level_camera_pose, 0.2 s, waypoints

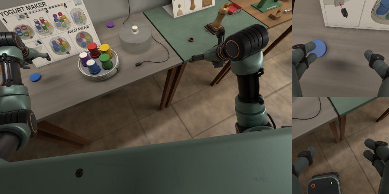R 255 430 407, -1 84 54, 100 0 1, 86, tips 0 -52 146, 12 51 147, -12 51 147. L -579 529 490, -31 86 39, 86 8 50, 88, tips 0 53 146, 12 -52 147, -12 -52 147. Base. Camera 638, 0 89 47, 100 0 0
R564608352499584554600500501086t500500500i500500500m500500500 L355632372469586539586508550088t500500500i500500500m500500500 B500500500

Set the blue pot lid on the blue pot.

L344638369468586540586508550088
